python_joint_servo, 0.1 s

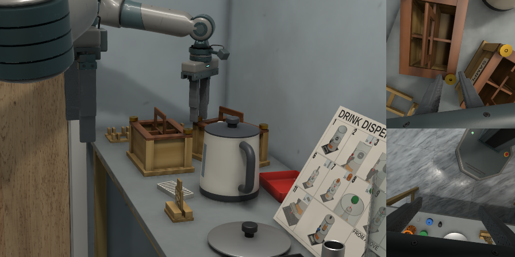R joints 83 43 -75 139 -86 100 -104, 406 -176 309, 0 0 -100, -35 94 0, 128. L joints 60 62 -66 71 78 -83 154, 612 597 127, 0 0 -100, -55 -84 0, 37. Torso joints 776. Base. Camera 595 -1208 597, 0 96 -27, 100 1 3
right.servo_j([1.443, 0.753, -1.315, 2.433, -1.507, 1.749, -1.822])
right.gripper.move(0.128)
left.servo_j([1.049, 1.081, -1.159, 1.238, 1.360, -1.440, 2.683])
left.gripper.move(0.037)
torso.move(0.776)
base.move(0.000, 0.000, 0.000)

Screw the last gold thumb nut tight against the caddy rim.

left.servo_j([1.049, 1.082, -1.160, 1.240, 1.360, -1.438, 2.645])
